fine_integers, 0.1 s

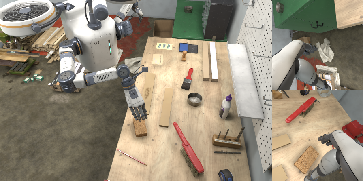R 520 -27 1057, -9 17 -98, 98 -18 -12, 96, tips 15 -12 123, 21 106 124, 4 106 125, -13 107 122, -28 104 102. L -299 485 1035, -40 -26 -88, -12 -94 33, 96, tips 15 12 123, 21 -106 124, 4 -106 125, -13 -107 122, -28 -104 102. Camera 1135 -434 1923, -60 38 -71, 56 83 -3
51966,-2666,105670,-22776,-18779,-592,9600,1494,-1202,12307,2112,10564,12424,394,10633,12533,-1255,10668,12163,-2816,10436,10223,-29947,48511,103489,27698,-2602,-5562,9600,1503,1199,12309,2110,-10567,12423,397,-10620,12530,-1255,-10690,12154,-2815,-10437,10222

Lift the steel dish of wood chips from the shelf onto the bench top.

50988,-3554,104979,-23065,-15862,-883,9600,1492,-1200,12307,2112,10562,12425,393,10631,12533,-1256,10666,12164,-2816,10434,10224,-29948,48496,103466,27698,-2600,-5564,9600,1502,1197,12309,2112,-10565,12424,397,-10619,12530,-1257,-10691,12154,-2817,-10436,10223
